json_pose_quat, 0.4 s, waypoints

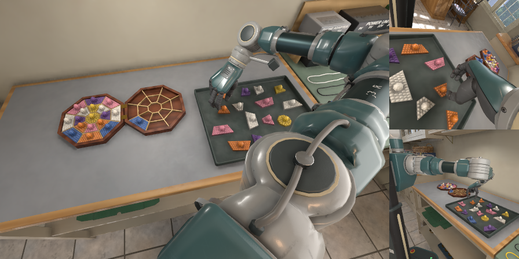R 324 -434 862, 1 0 -100, 9 100 0, 36, tips 15 21 124, 24 73 126, 6 72 125, -10 40 66, -22 39 59. Base. Head -46 57. Camera 99 -56 1344, 38 -39 -84, -72 -69 0
{"arm": {"position": [0.324, -0.434, 0.862], "rotation": [0.005, 0.045, 0.999, 0.002], "gripper": 0.036, "thumb": [0.015, 0.021, 0.124], "index": [0.024, 0.073, 0.126], "middle": [0.006, 0.072, 0.125], "ring": [-0.010, 0.040, 0.066], "little": [-0.022, 0.039, 0.059]}, "base": [0.000, 0.000, 0.000], "head": [-0.804, 0.999]}

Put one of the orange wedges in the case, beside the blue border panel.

{"arm": {"position": [0.316, -0.444, 0.860], "rotation": [0.004, 0.054, 0.999, 0.001], "middle": [0.006, 0.073, 0.125], "little": [-0.021, 0.039, 0.058]}, "head": [-0.803, 0.998]}
